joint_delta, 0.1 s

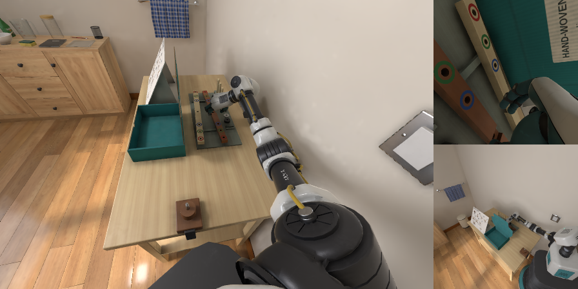R joints 46 45 68 69 -77 -90, 614 -517 72, 50 -24 -83, 43 90 0, 46, tips 15 16 124, 24 77 125, 6 78 125, -10 40 66, -21 39 60. Torso joints 259. Base. Head -40 42. Camera 109 -59 556, 49 -47 -73, -64 -77 7

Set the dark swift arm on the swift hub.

R501499498500498496501t500500500i500501500r500500500l500500500 B500500500 E500500
